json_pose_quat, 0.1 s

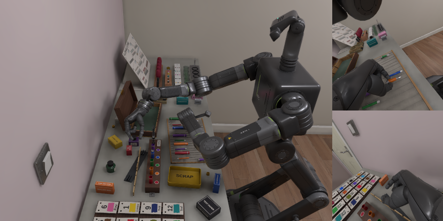R 630 110 181, -20 74 -64, 96 27 0, 11, tips 15 28 124, 15 65 125, 6 43 74, -10 40 66, -21 39 60. L 345 -115 37, -27 -4 -96, -6 100 -3, 1, tips 15 -36 124, 16 -59 125, 7 -44 64, -10 -41 57, -21 -41 52. Base. Camera 493 1087 980, 0 -83 -56, -100 -2 2
{"right": {"position": [0.630, 0.110, 0.181], "rotation": [0.336, -0.547, -0.722, -0.257], "gripper": 0.011, "thumb": [0.015, 0.028, 0.124], "index": [0.015, 0.065, 0.125], "middle": [0.006, 0.043, 0.074], "ring": [-0.010, 0.040, 0.066], "little": [-0.021, 0.039, 0.060]}, "left": {"position": [0.345, -0.115, 0.037], "rotation": [0.134, 0.030, -0.990, 0.017], "gripper": 0.001, "thumb": [0.015, -0.036, 0.124], "index": [0.016, -0.059, 0.125], "middle": [0.007, -0.044, 0.064], "ring": [-0.010, -0.041, 0.057], "little": [-0.021, -0.041, 0.052]}, "base": [0.000, 0.000, 0.000]}

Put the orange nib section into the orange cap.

{"right": {"rotation": [0.336, -0.547, -0.723, -0.257], "gripper": 0.010, "thumb": [0.016, 0.028, 0.124], "middle": [0.006, 0.043, 0.075]}, "left": {"position": [0.364, -0.082, 0.071], "rotation": [0.094, -0.001, -0.993, 0.076], "gripper": 0.000, "thumb": [0.016, -0.051, 0.118], "index": [0.018, -0.044, 0.119], "middle": [0.007, -0.045, 0.063], "ring": [-0.011, -0.042, 0.056], "little": [-0.021, -0.041, 0.051]}}
